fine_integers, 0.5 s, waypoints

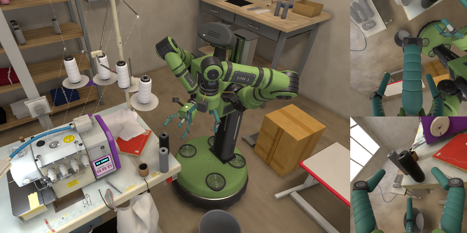R 405 134 855, 88 39 -26, 40 -92 -2, 102. L 373 296 1012, 0 0 -100, 0 -100 0, 102. Camera 841 795 1621, -42 -63 -65, -83 55 0
40499,13407,85522,-22551,-4595,-17288,10194,37305,29556,101231,31415,22,22,10199

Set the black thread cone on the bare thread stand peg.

48168,16828,83433,-23331,-3186,-17888,10200,37323,29539,101247,31415,19,18,10200
